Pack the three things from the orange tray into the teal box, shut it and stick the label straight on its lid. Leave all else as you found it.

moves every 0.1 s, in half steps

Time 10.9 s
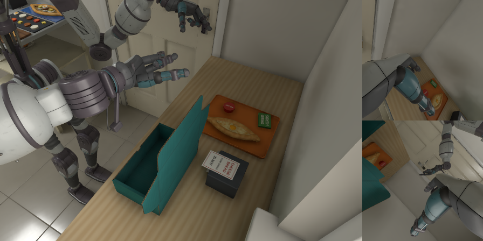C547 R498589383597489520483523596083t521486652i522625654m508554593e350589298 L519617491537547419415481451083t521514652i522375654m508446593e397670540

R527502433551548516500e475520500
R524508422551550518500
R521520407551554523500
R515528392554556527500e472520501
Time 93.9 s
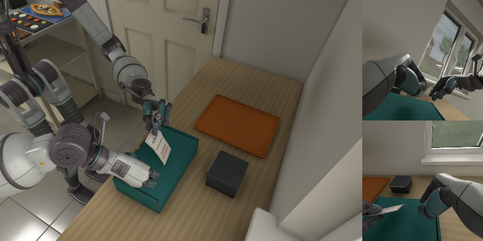C547 R480657342535584542577500436000t522543652i524572654m509555592e329633317 L479649374494522403419556517000t522450652i525435654m509444578e413667533

Rt500498501i500503500m500500501
Ri499506502
hold
L500502500501504498500
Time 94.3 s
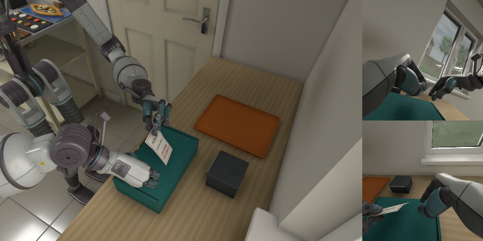C547 R480657342535584542577500436002t522542653i524574655m509555593e329633317 L479649374494522403419556518000t522450652i525435654m509444578e413667533

L500506500503510495500
L504510500506520489500e522492501
L504514500509526484500e529490497
L506520501509526484500e526490494
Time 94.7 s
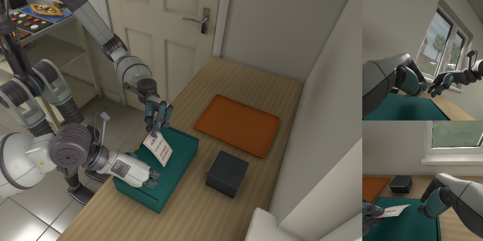C547 R480658342535584542577500436003t522541653i524575655m509555593e329633317 L479651374484526405426560529000t522450652i525435654m509444578e416666532

L502526501508522486500e516494491
L498532504505516491500
L495538504
L494540503501504498500
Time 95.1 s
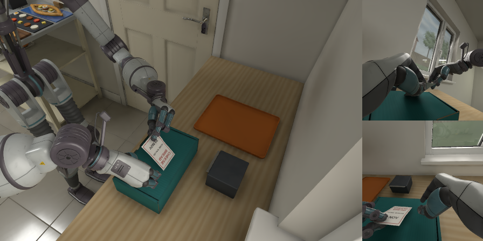C547 R480658342535584542577500436003t522541653i524575655m509555593e329633317 L479658375475531408434564539000t522450652i525435654m509444578e416666530

L492538502
L493536505t504489497
L491532504
L494524503
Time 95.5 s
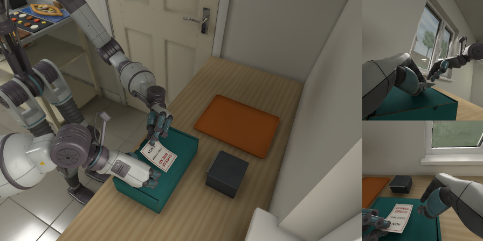C547 R480657342535584542577500436003t522541653i524575655m509555593e329633317 L477665376475531408435565540000t522450652i525435654m509444578e411669528

L496518503
hold
hold
hold
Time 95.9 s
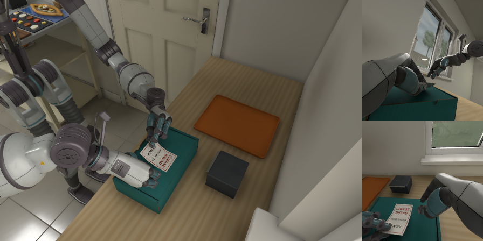C547 R480657342535584542577500436003t522541653i524575655m509555593e329633317 L477667376475531408435565540000t522450652i525435654m509444578e409670527

hold
R509506514
R515512531
R526520553500498500500
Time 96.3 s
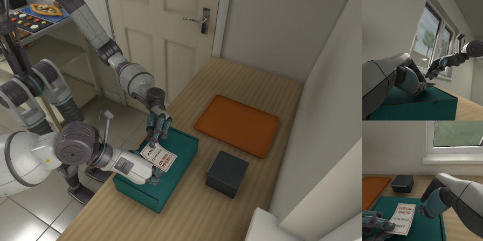C547 R482659346535584542577500437003t522541653i524575655m509555593e331634319 L477667376475531408435564540000t522450652i525435654m509444578e409670527

R533524565e541530529
R536530569e543532534
R530534562
R520532543
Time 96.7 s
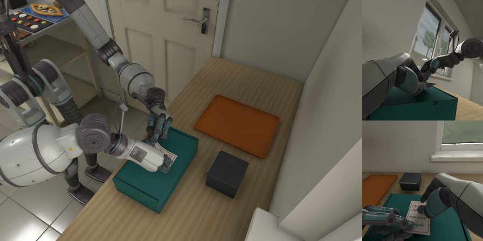C547 R489665359534584543578500437003t522541653i524575655m509555593e339641325 L477667376475531408435564540000t522450652i525435654m509444578e409670527

R510530524
R504522509
R501520503
Rt498497501
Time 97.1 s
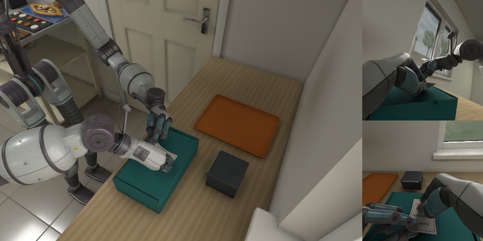C547 R490668360535584543578500437000t524544652i524574655m509555593e340643328 L477667376475531408435564540000t522450652i525435654m509444578e409669527

Rt497496501
R499514502499498502500t496496501 L500500500
hold
Rt495495501
